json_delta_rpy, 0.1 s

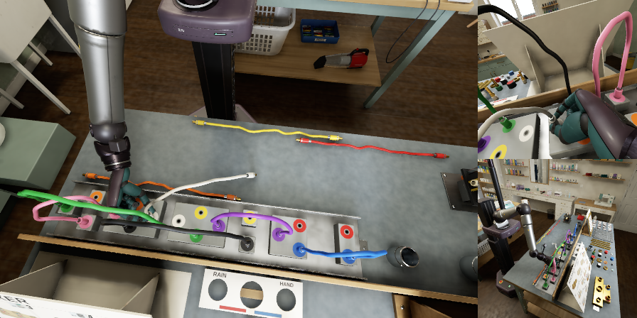R 677 -30 926, 32 69 -65, 91 -42 0, 2, tips 14 35 124, 16 58 125, 7 45 63, -11 43 56, -23 42 51. Base. Camera 751 219 1506, -41 -5 -91, -13 99 1

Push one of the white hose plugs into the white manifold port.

{"arm": {"position": {"x": -0.1, "y": -0.3, "z": -2.5}, "grip": 0.00, "thumb": {"thumb_x": -0.4, "thumb_y": 1.0, "thumb_z": -0.8}, "index": {"index_x": 0.0, "index_y": -1.1, "index_z": -1.2}}}
